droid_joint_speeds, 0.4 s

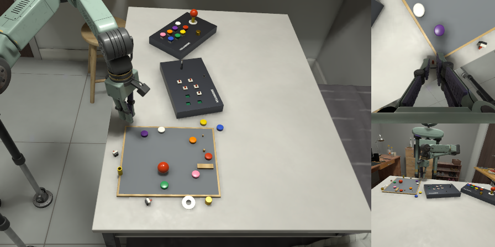R joints -63 106 79 129 74 84 -30, 603 -40 52, 7 -5 -100, -60 -80 0, 13. Torso joints 574. Camera 649 -707 789, 13 64 -76, 99 -11 7

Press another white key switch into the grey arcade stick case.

[-0.25, -0.17, -0.05, -0.04, 0.44, -0.40, -0.05, 0.94, 0.000]
